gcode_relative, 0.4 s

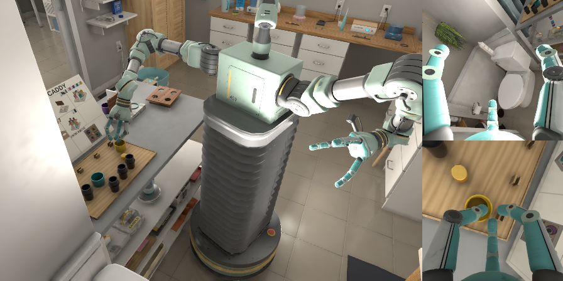R 433 -428 63, 49 13 -86, 25 -97 0, 20, tips 0 -18 147, 15 9 146, -15 9 147. L 198 396 320, 85 -48 -21, -53 -80 -29, 142, tips 0 82 147, 71 -41 147, -71 -41 147. Base. Camera 939 545 897, -60 -50 -63, -66 75 5

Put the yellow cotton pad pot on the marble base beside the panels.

T1 G91 G1 X0.2 Y-0.2 Z-13.8 A-0.2 B0.1 C0.0 S19.5
T2 G91 G1 X0.3 Y0.0 Z0.0
